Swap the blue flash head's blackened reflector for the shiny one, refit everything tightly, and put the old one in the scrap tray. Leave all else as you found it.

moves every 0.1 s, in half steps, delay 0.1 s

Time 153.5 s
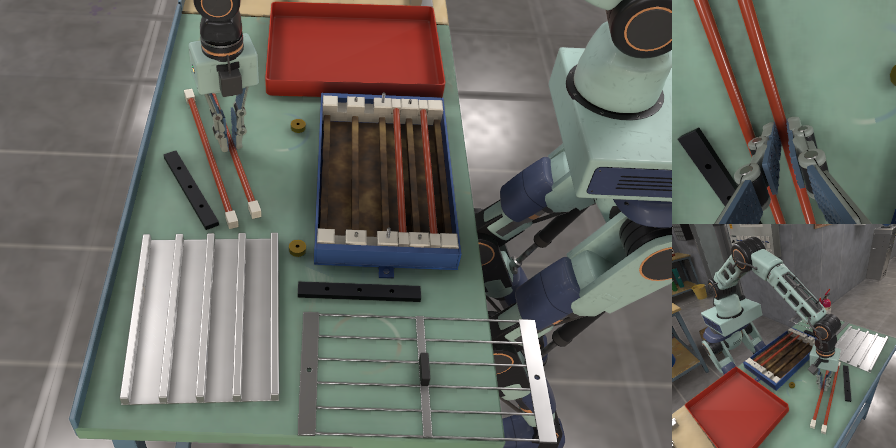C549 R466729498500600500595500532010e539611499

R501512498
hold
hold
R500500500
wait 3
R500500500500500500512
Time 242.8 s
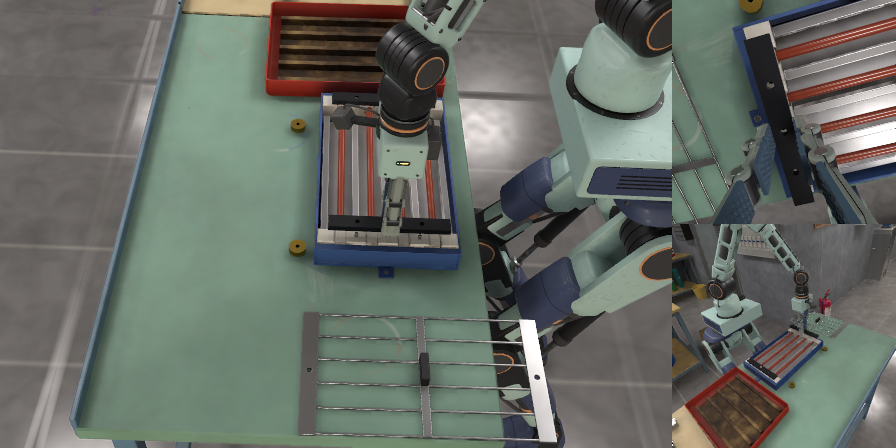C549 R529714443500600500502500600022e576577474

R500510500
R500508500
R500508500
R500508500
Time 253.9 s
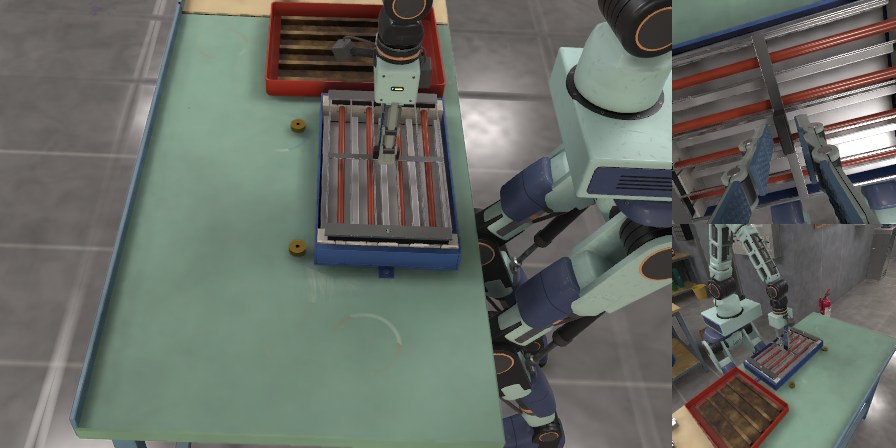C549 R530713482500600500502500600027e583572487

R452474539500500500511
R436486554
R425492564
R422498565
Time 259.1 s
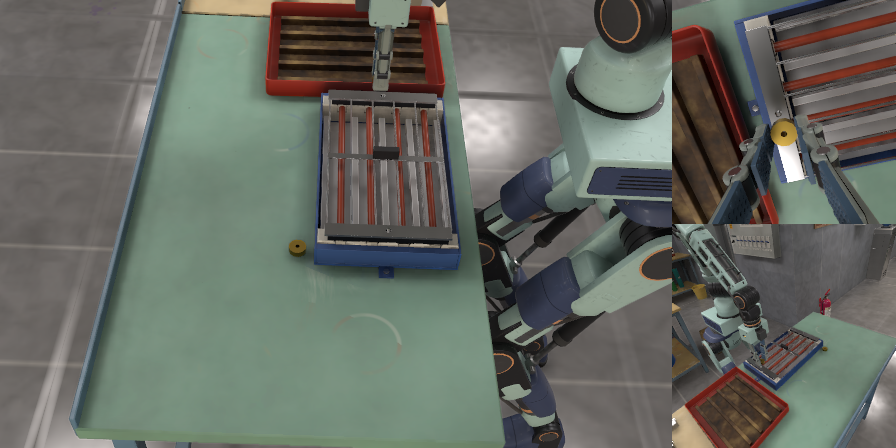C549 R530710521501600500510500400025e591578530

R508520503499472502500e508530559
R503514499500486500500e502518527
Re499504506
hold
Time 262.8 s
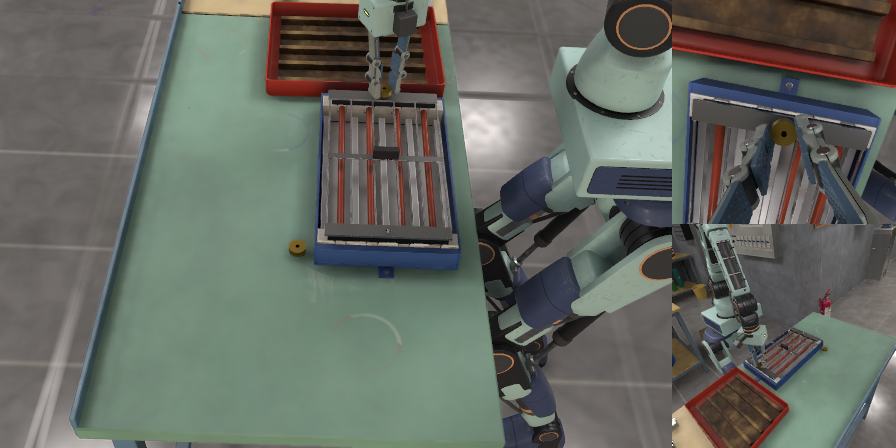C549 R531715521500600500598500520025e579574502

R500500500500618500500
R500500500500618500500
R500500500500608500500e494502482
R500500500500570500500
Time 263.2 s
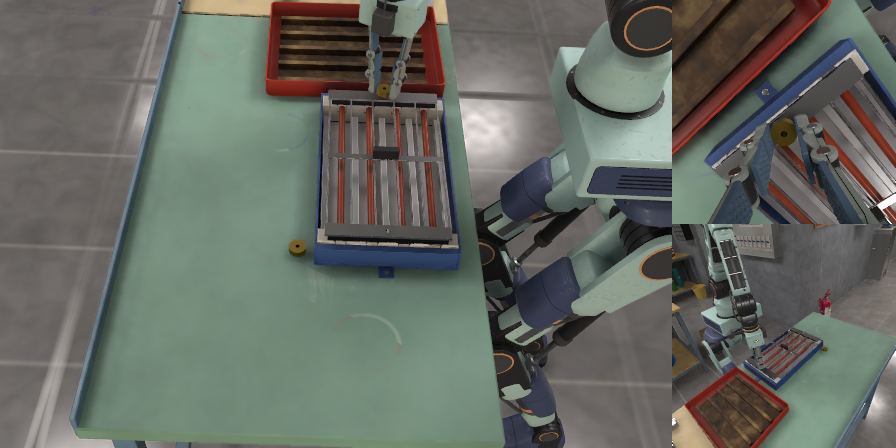C549 R531715521500600500578500437025e578574497

R499500502500526500513
hold
hold
hold
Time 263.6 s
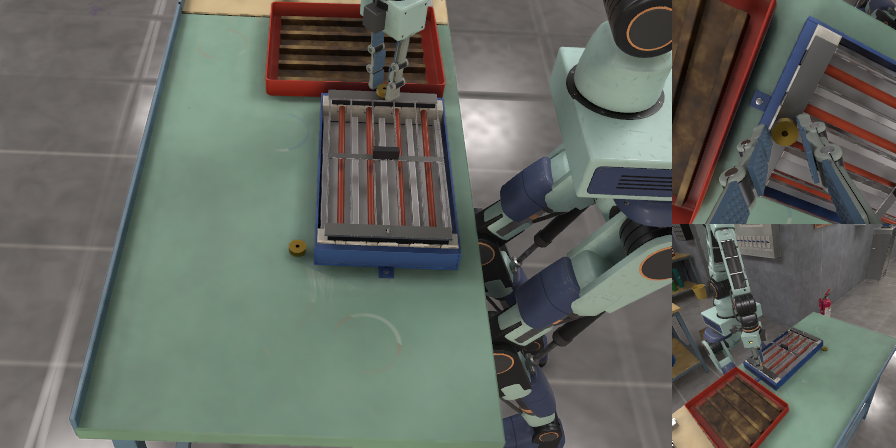C549 R531715521500600500563500422039e577574497

hold
hold
R500500500500454500500
R501500498500408500500
R500500500500388500500
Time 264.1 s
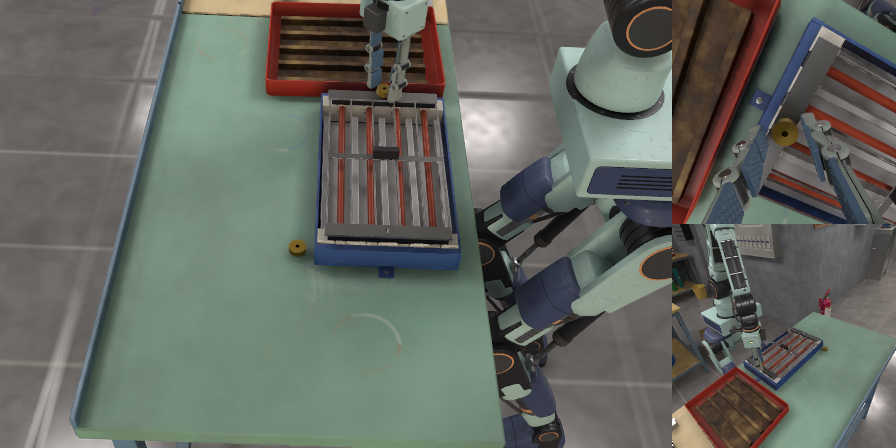C549 R531715521500600500579500439038e578574499

R500500500500386500500
R498500499500388500500
R500500500500388500500
R500500500500390500500
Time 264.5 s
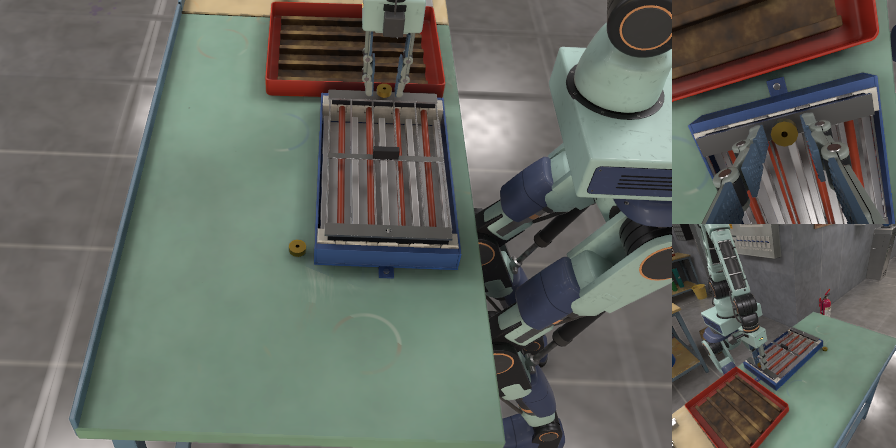C549 R531715521500600500598500518038e580574503

R500500500500388500500
R500500500499388502500
R500500500499390502500
R501500498500390500500
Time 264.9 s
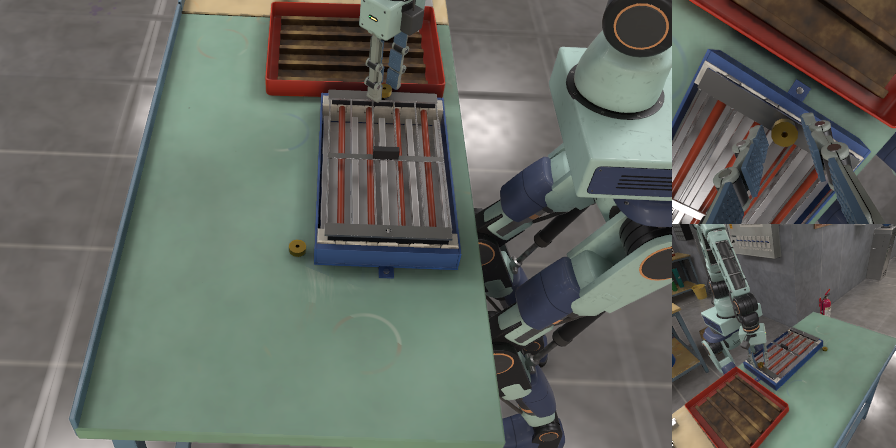C549 R531715521500600500552500585038e581574508

R501500498500388500500
R500500500500386500500e510504532
R499500502500388500500
R500500500500388500500
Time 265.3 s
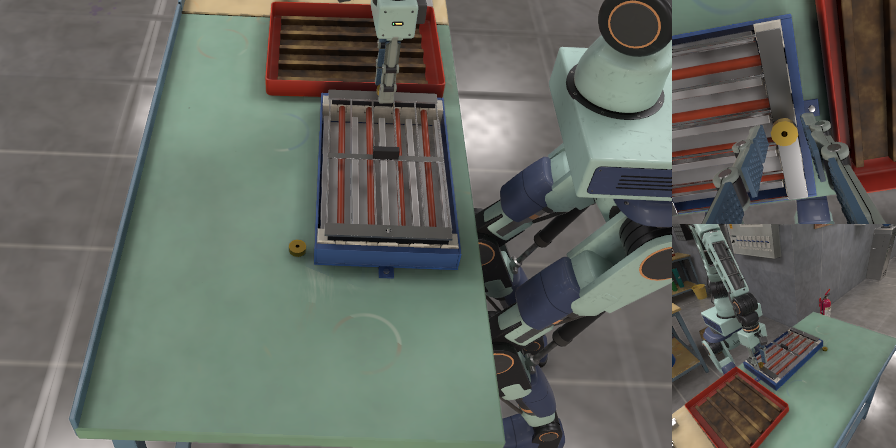C549 R531715521500600500482500598038e583574513

R498498499500390500500
R500500500500390500500
R500500500499390502500
R500500500499390502500
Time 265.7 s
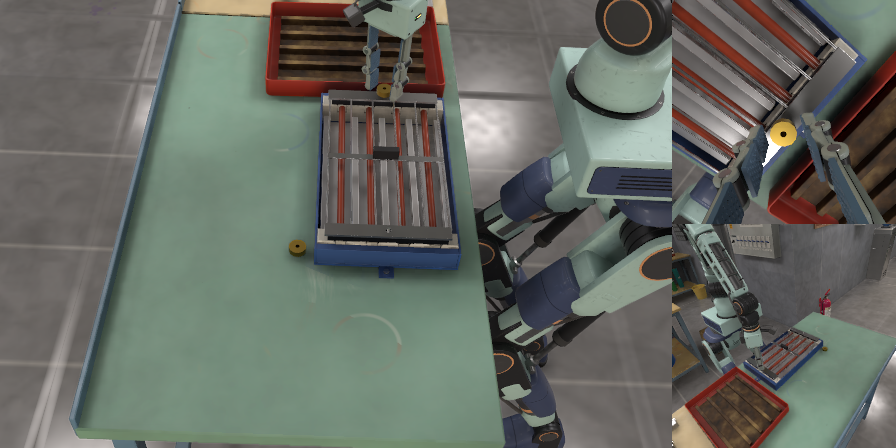C549 R531715521501600500410501543038e585576520

R500500500501388503500
R500500500502388501500
R500500500500388500500
R500500500500390500500
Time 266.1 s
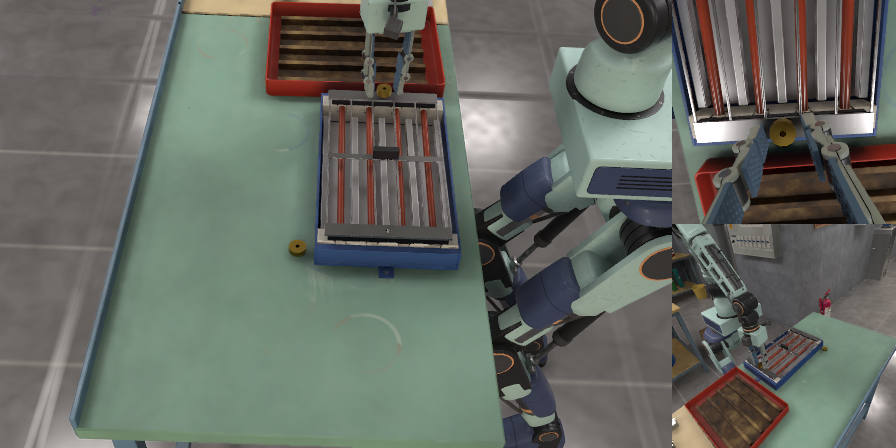C549 R531715521500600500408500462038e587578527

R500500500500396500475e513516543
R500500500500436500500
R499500502499476502500
hold
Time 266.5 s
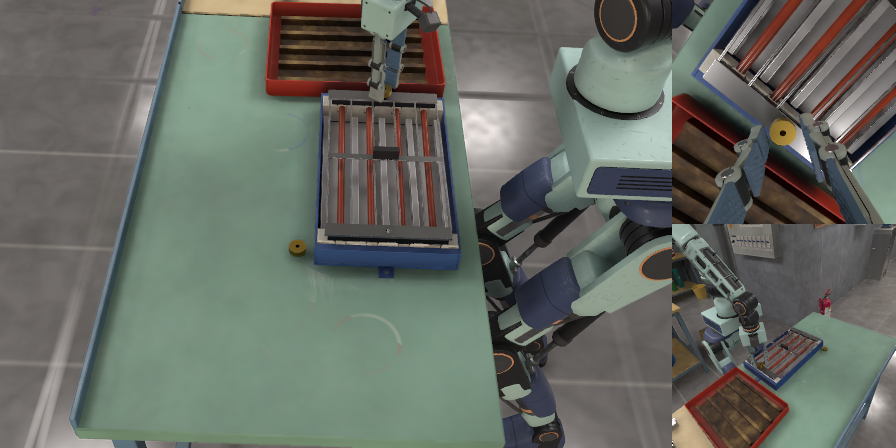C549 R531715521500600500446500416026e589580533

R499500497500500500500
hold
hold
hold
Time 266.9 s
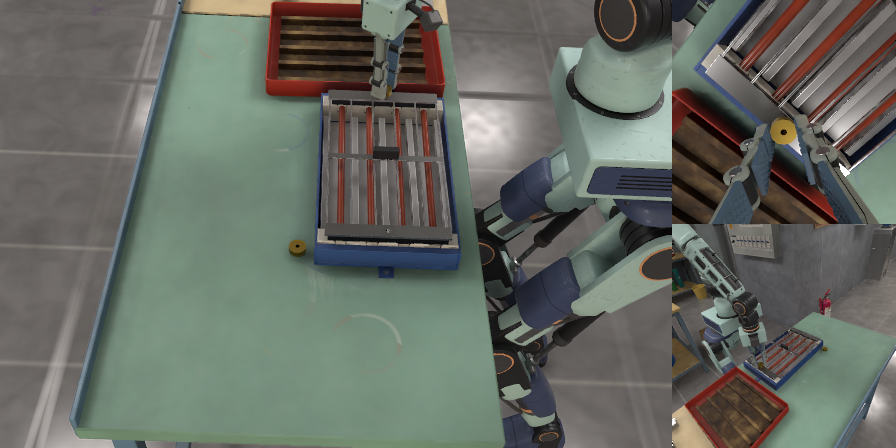C549 R531715521500600500446500416024e589580533

R501500498500550500500
R501500498500600500500
R499500497500620500500
R499500497498622499500
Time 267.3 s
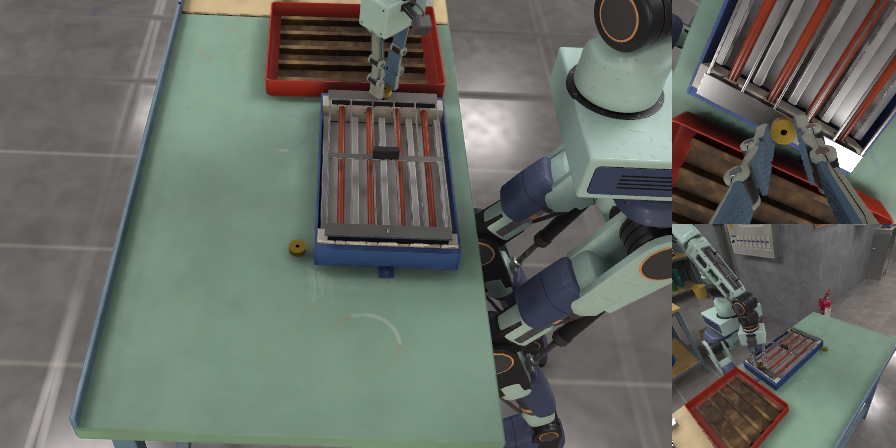C549 R531715521500600500414500449024e587578527

R499500497498620499500
R499500497500620500500
R499502497500622500500
R499502497498622499500
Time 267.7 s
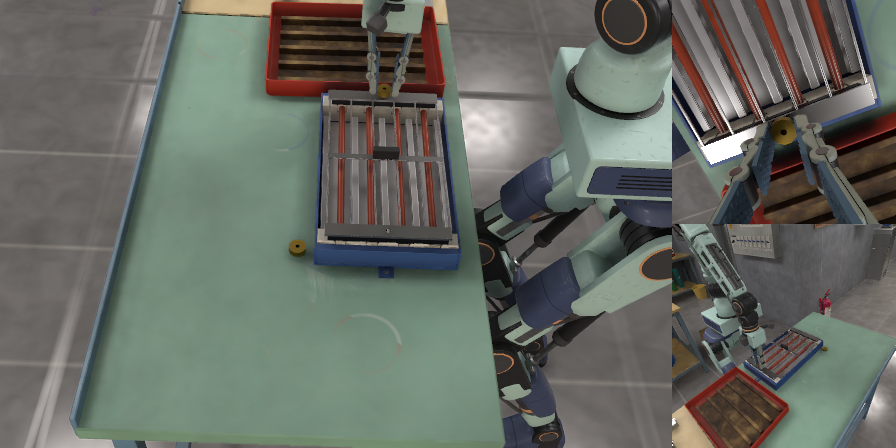C549 R532715521500600500403500524024e586576521

R497502498498620499500
R497502498500620500500
R497502498500618500500
R497502498498620499500
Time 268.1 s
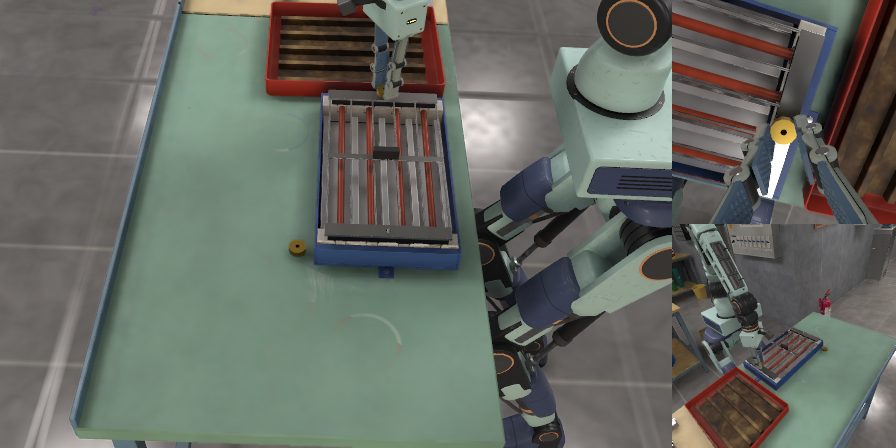C549 R532715521500600500470500595024e583574512

R496502500498620499500
R497502501498620499500e490500482
R497502501500620500500
R497502501500624500500
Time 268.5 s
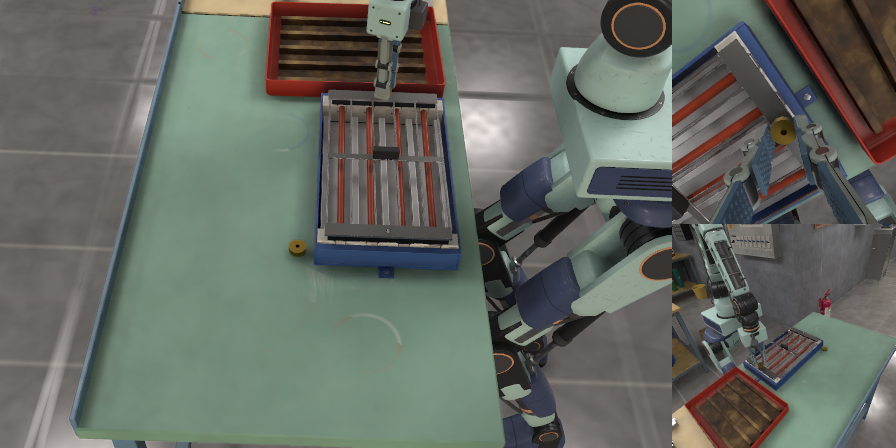C549 R532715521500600500554500584024e581574507

R497502501500624500500
R499502502500620500500
R499502502500620500500
R499502502500622500500
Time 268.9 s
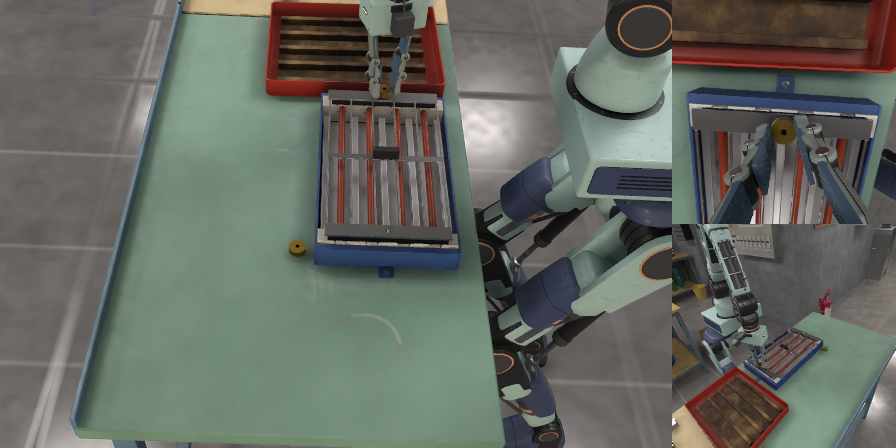C549 R531715521500600500600500509024e579574501

R499502502500622500500
R501502503500620500500e491502480
R501502503500618500500
R501502503500622500500
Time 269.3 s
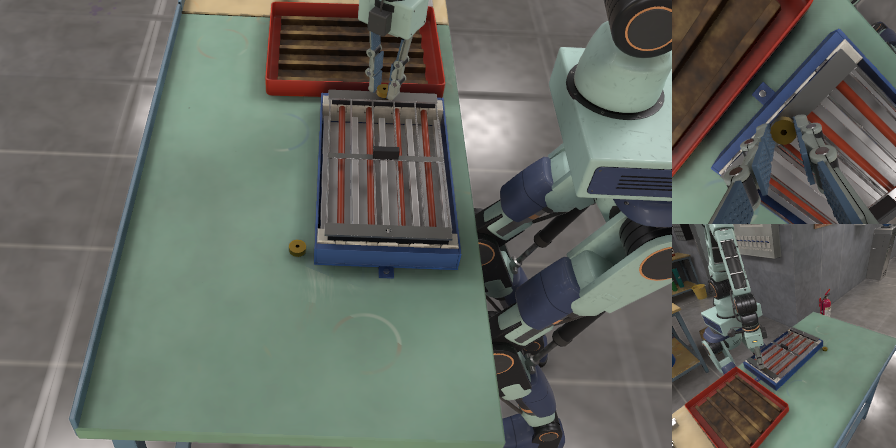C549 R531715521500600500577500436024e578574497

R502502501501620498500
R502502501501612498500
R502502501500570500500
R502502501500526500514
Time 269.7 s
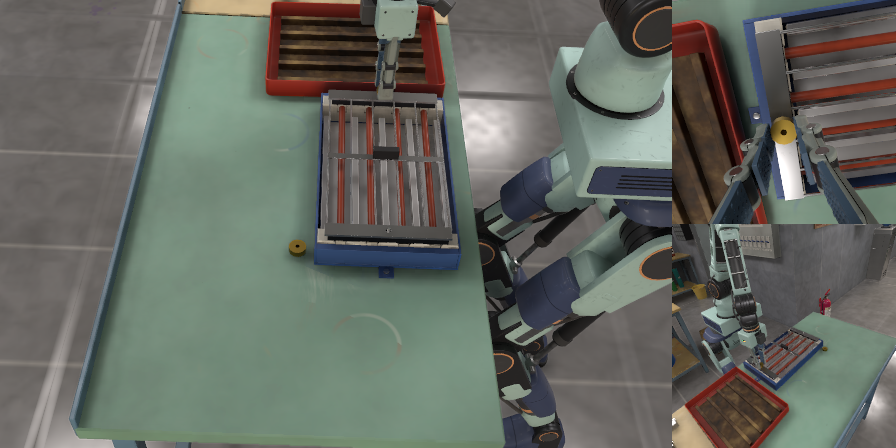C549 R531715521500600500493500400024e576575491

hold
hold
hold
hold
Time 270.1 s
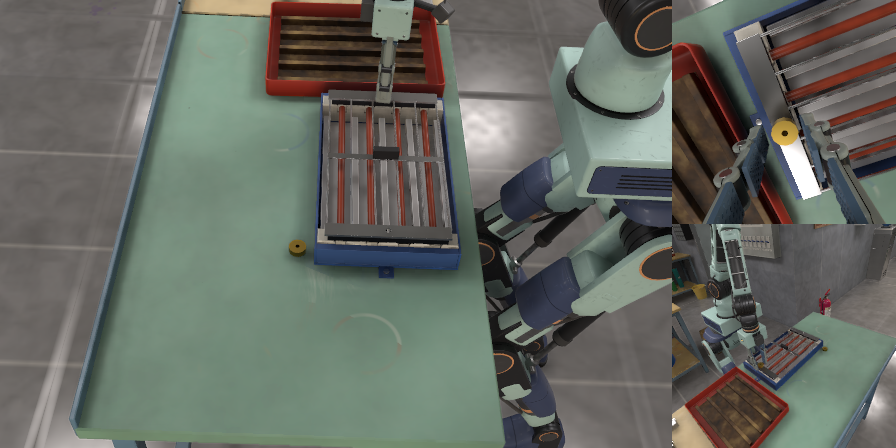C549 R531715521500600500488500401038e575575491

hold
R500500500500452500500
R500500500500402500500
R500500500500384500500
R498500499500384500500
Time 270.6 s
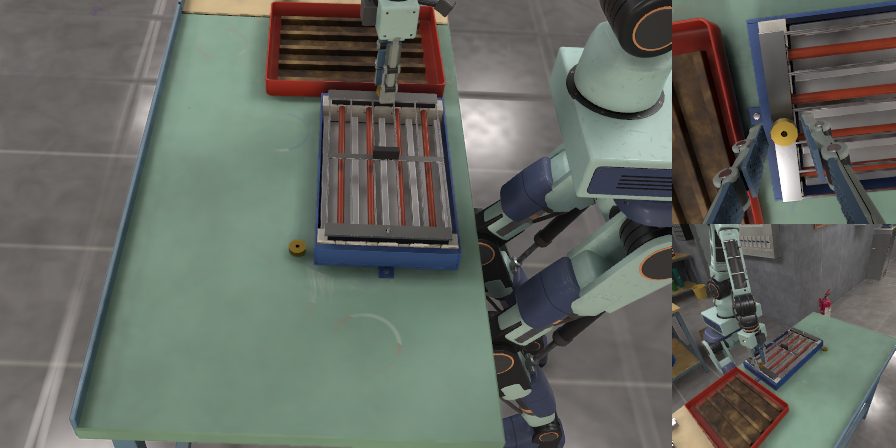C549 R531715521500600500524500403038e576575493

R498500499500382500500
R499498502500382500500
R500498500500382500500e512498533
R500500500499382502500
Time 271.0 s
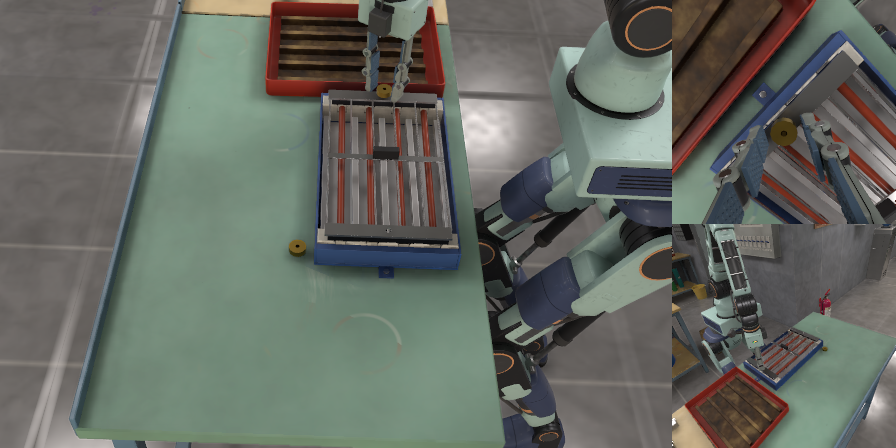C549 R531715521500600500590500455038e578574498

R500500500499382502500
R500500500500386500500
R500500500500384500500
R500500500500382500500
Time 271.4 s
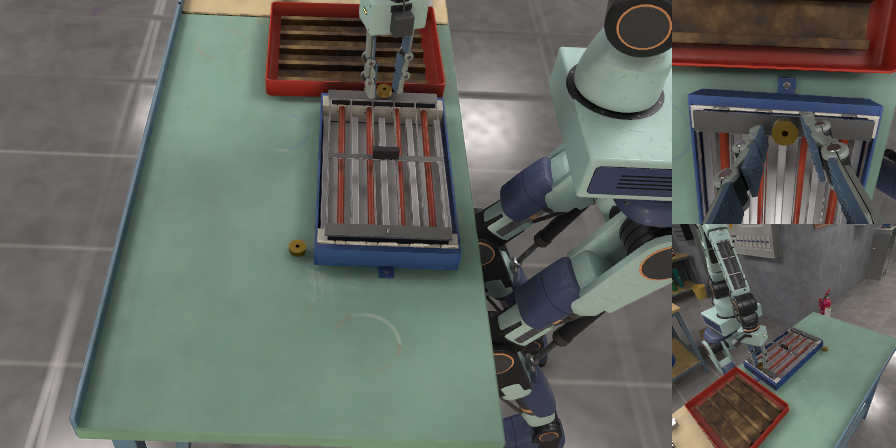C549 R531715521500600500587500550038e581574506

R500500500500382500500
R501502498500384500500
R500500500500384500500
R500500500500382500500
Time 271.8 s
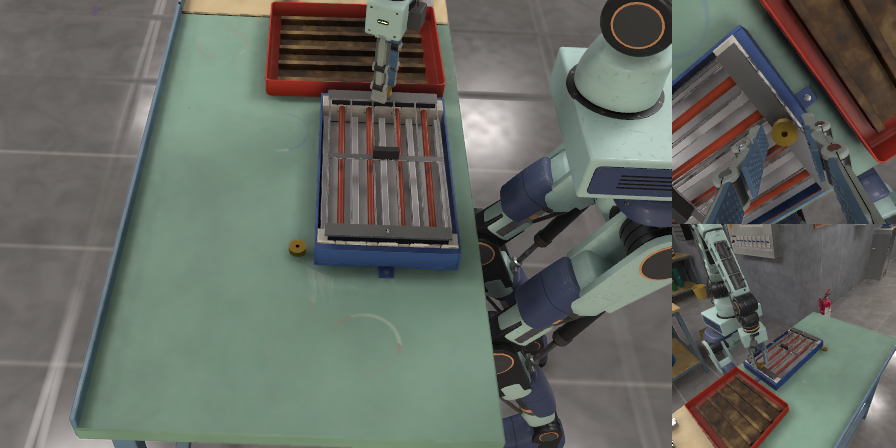C549 R531715521500600500517500599038e582574511

R500500500500384500500
R500500500500382500500
R500500500499382502500
R500500500499384502500
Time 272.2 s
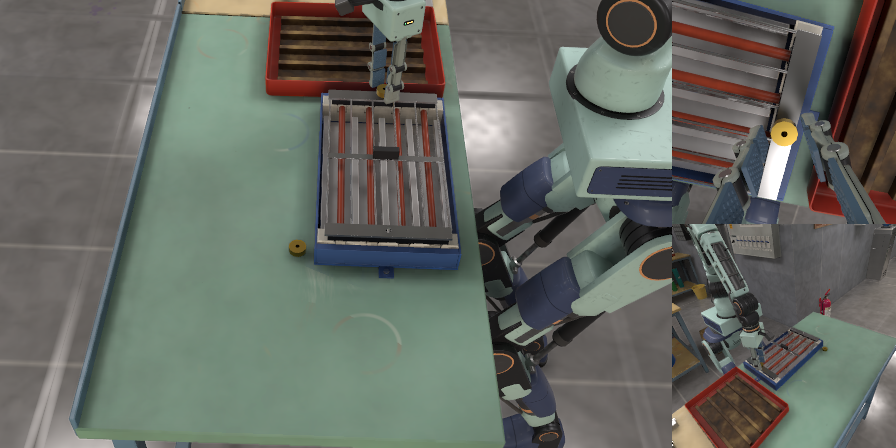C549 R531715521500600500435500576038e584575517

R500500500500384500500
R500500500502382501500e512510538
R500500500501382503500
R500500500500382500500
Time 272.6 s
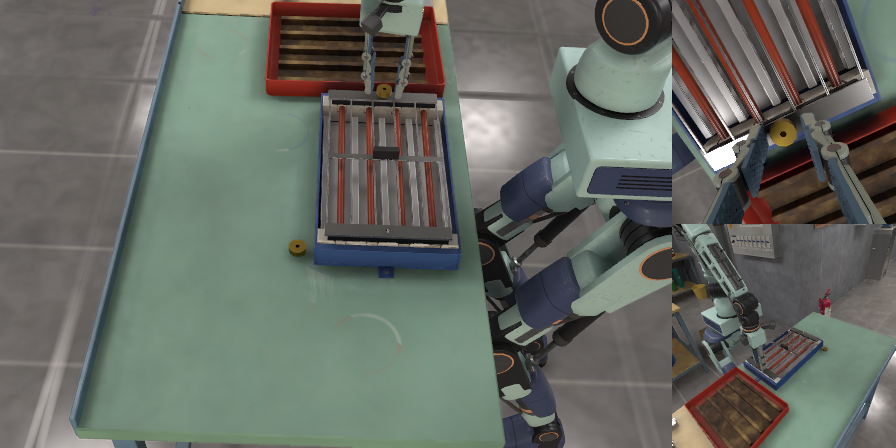C549 R531715521500600500400500500038e587577525

R500500500500382500500
R498500499500392500476
R500500500500432500500
R500500500
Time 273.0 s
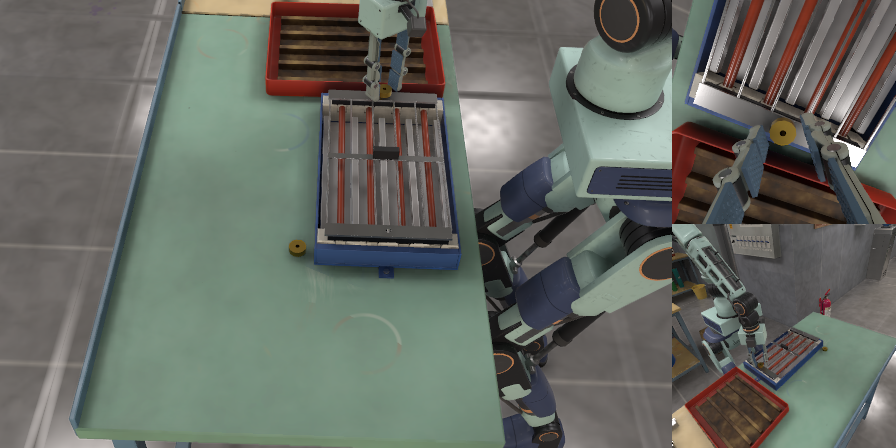C549 R531715521500600500432500427035e588580532

hold
hold
hold
hold
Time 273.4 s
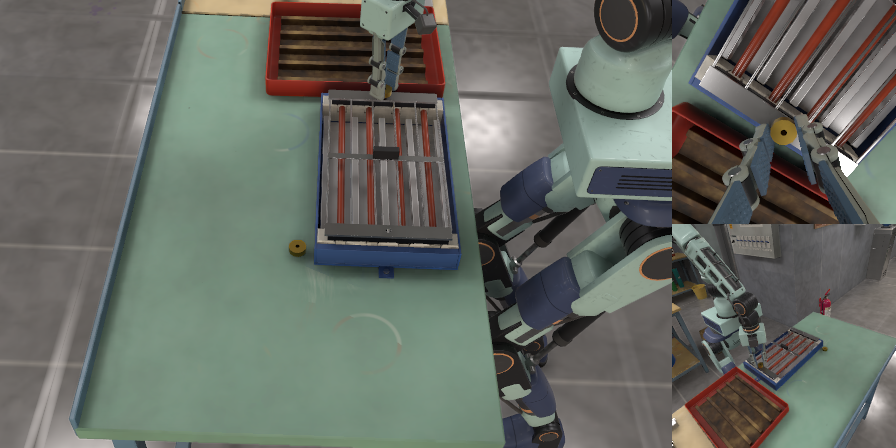C549 R531715521500600500435500424025e588580532

hold
R499500497500550500500
R499500497500600500500
R499500497500618500500
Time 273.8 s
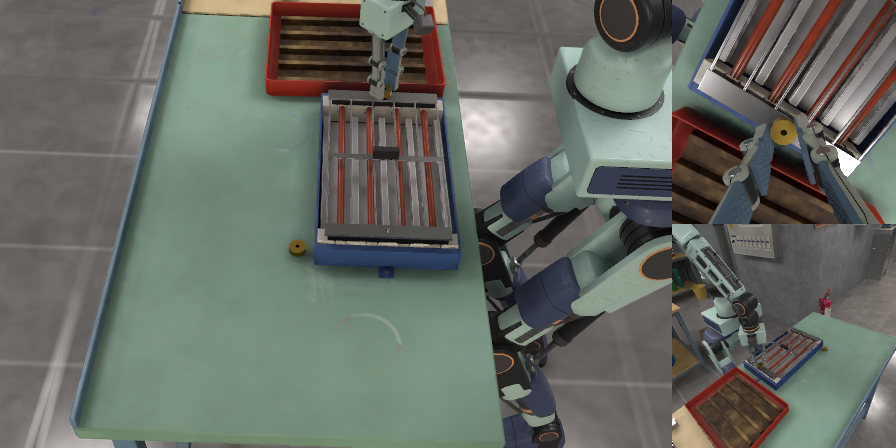C549 R531715521500600500418500442025e587578528

R499500497500622500500
R499500497500622500500
R499500497498620499500
R499500497498622499500
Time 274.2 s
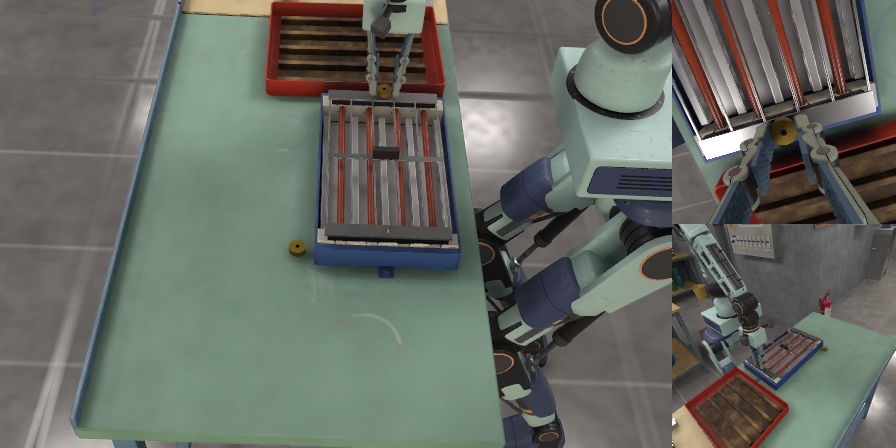C549 R531715521500600500404500528025e585576520

R498502499500620500500
R498502499500618500500
R498502499498620499500
R498502499498622499500
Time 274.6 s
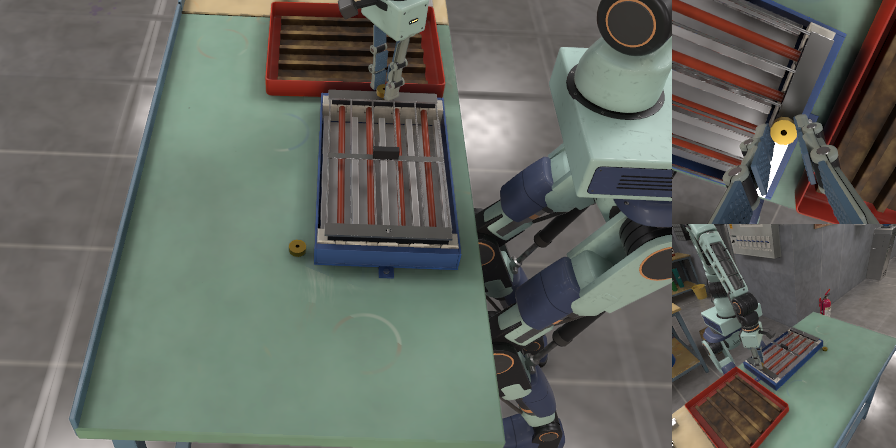C549 R532715521500600500461500592025e583574513

R498502499498622499500
R498502499498620499500e490500482
R497502501498620499500
R497502501498622499500
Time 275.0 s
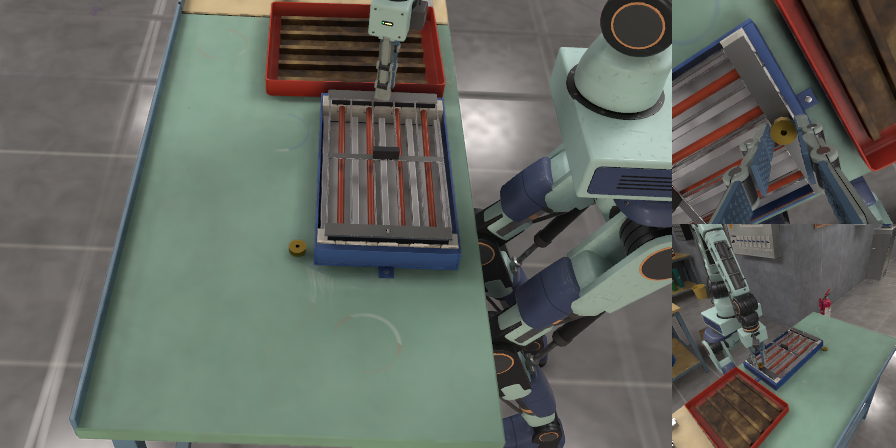C549 R532715521500600500548500587025e581574507

R497502501500620500500
R497502501500620500500
R499502502500620500500
R499502502500620500500
